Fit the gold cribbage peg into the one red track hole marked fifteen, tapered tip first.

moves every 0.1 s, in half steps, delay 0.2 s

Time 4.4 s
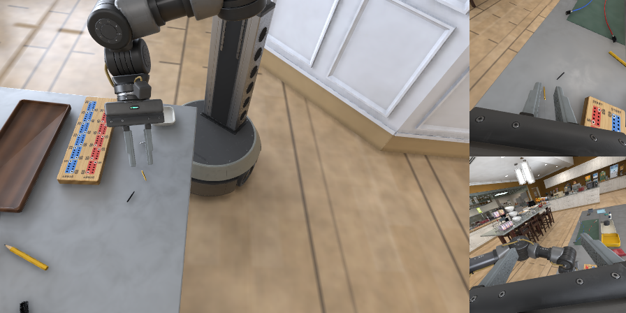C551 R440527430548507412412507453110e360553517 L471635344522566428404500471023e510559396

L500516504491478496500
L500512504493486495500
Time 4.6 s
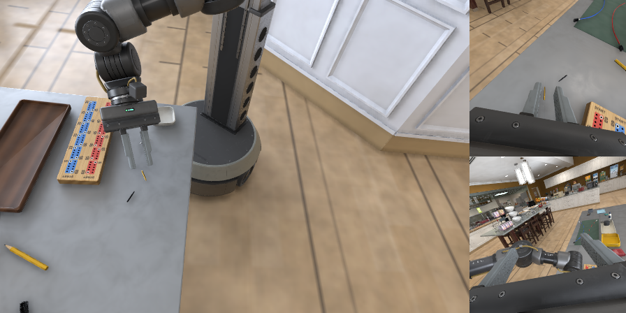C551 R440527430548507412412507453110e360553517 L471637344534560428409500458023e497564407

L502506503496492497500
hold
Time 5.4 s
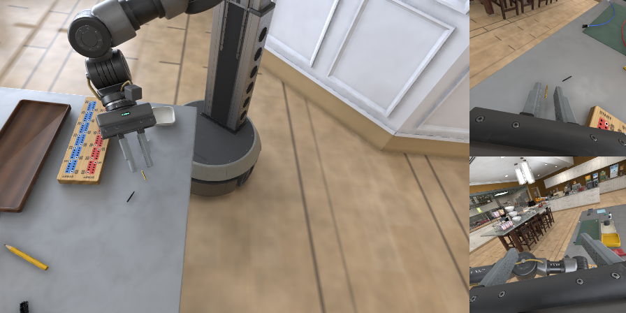C551 R440527430548507412412507453110e360553517 L471639345540557428413500451023e491569415

L500510500
L500504500
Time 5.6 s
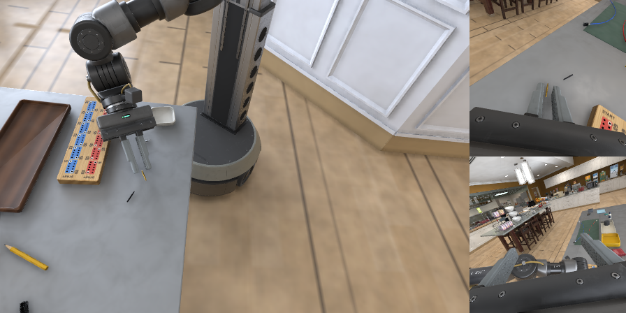C551 R440527430548507412412507453110e360553517 L471641345540557428413500451015e490570416

hold
hold
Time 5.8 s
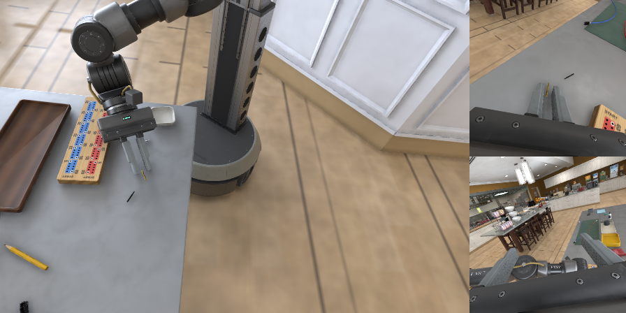C551 R440527430548507412412507453110e360553517 L471641345540557428413500451015e490571417

L500504500500500500485
hold
hold
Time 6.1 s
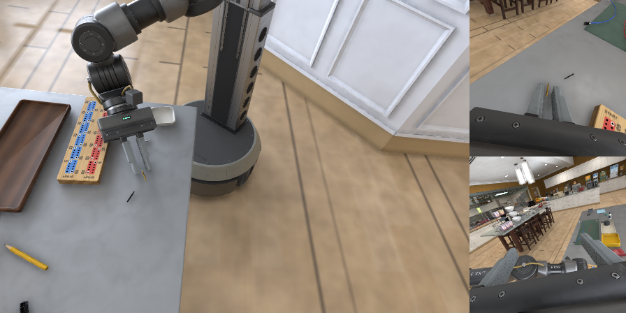C551 R440527430548507412412507453110e360553517 L471641345540557428413500451015e490571417

L500504500
hold
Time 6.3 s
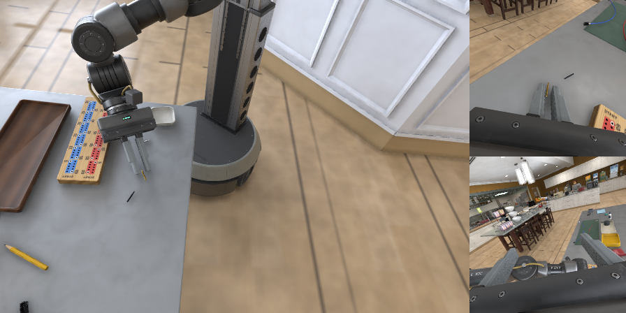C551 R440527430548507412412507453110e360553517 L471641345540557428413500451005e490572417

hold
L500488500505496509500
L498472501509490516500
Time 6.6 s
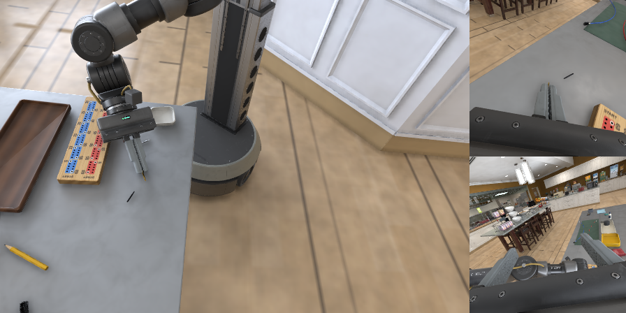C551 R440527430548507412412507453110e360553517 L471641345540557428413500451002e490572417

L494458501510484522500
L490458506513480527500e511444471
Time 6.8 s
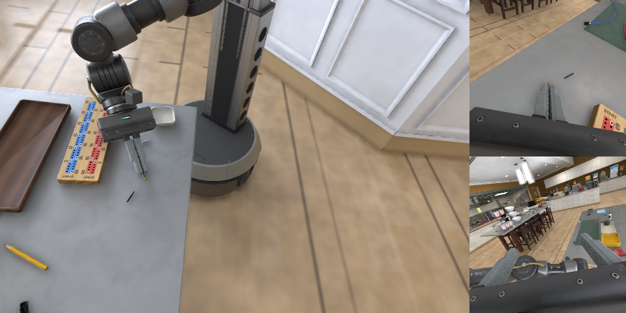C551 R440527430548507412412507453110e360553517 L471640345539559430413498450002e492568413

L485460511515478531500e512440473
L484464513515480531500e514442472
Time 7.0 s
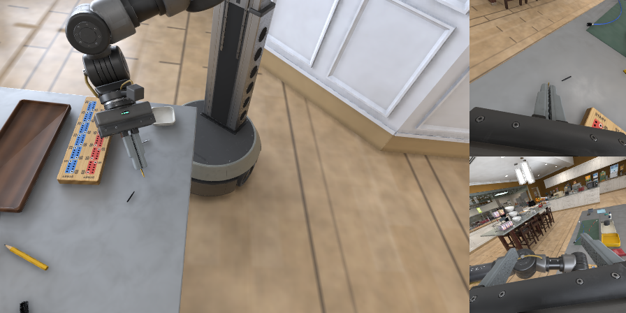C551 R440527430548507413412507453110e360553517 L470637345539564433416494446002e492565412

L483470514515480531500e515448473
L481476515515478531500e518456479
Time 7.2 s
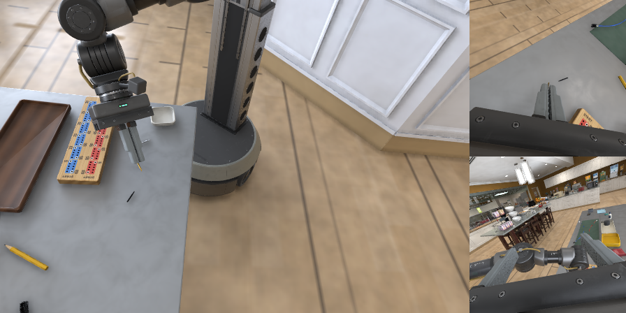C551 R440527430548507413412507453110e360553517 L468632347535573441423487438002e494556407

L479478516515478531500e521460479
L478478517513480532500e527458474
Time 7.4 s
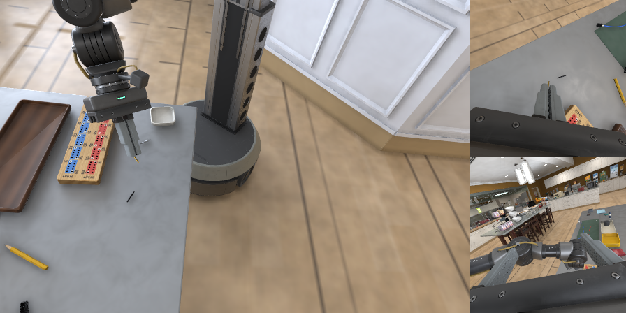C551 R440527430548507412412507453110e360553517 L467629348532578445428483433002e495553406

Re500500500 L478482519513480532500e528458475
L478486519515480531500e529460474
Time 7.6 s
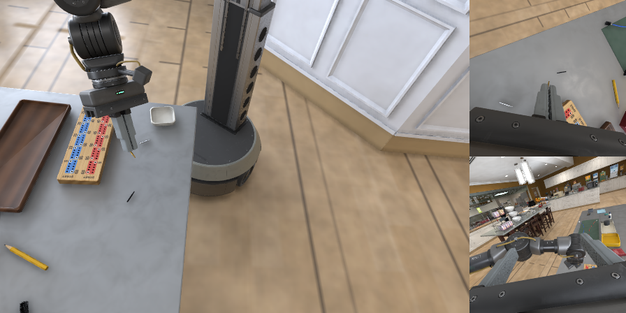C551 R440527430548507412412507453110e360553517 L465627349527583452435479427002e497549404

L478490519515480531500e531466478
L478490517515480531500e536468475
